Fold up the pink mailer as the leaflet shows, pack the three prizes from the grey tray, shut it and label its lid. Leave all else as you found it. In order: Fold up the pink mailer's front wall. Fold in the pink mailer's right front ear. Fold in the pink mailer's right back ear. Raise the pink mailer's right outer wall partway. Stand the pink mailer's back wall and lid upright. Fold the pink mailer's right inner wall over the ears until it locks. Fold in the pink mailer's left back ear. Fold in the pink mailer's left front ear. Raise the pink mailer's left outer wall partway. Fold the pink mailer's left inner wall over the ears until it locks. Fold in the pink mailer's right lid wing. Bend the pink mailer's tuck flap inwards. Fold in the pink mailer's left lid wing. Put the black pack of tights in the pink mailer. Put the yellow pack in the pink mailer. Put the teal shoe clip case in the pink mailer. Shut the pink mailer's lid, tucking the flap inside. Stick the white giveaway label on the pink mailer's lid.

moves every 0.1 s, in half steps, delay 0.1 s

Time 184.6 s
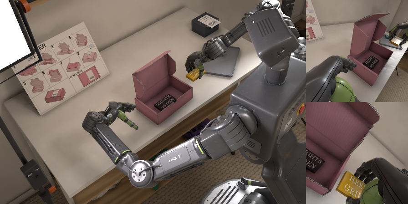C546 R523772555498600503431497572045t515515624i521575625m504575625r488575622l473571609e605712581 L455773494572568511515500401096t516512623i521394624m504394626r487393622l472396602e471752410

R424502424e388500469
R426502425499500502500e394500461
R424502431
R419512465
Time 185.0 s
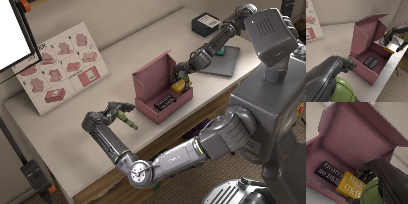C546 R506773539498600502431497572045t515515624i521575625m504575625r488575622l473571609e580713574 L455773494572568511515500401096t516512623i521394624m504394626r487393622l472396602e471752410

R414522501500500500500
R435550517
R460574517e479536485
R484578511
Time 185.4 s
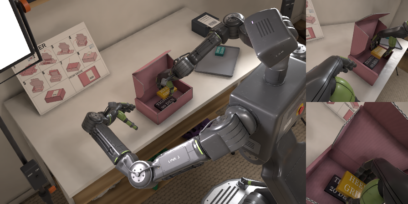C546 R489780539499600502431498572045t515515624i521575625m504575625r488575622l473571609e567717566 L454773494572568511515500401096t516512623i521394624m504394626r487393622l472396602e471752410

R498566503
R502550501
R503536502
R504520501
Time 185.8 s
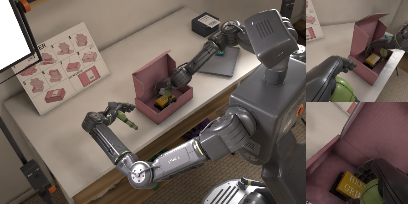C546 R488794540498600502431497572045t515515624i521575625m504575625r488575622l473571609e565726564 L455773494572568511515500401096t516512623i521394624m504394626r487393622l472396602e471753409

hold
hold
hold
Ri499495500
Rt500506500i500498500m500498500r500499500
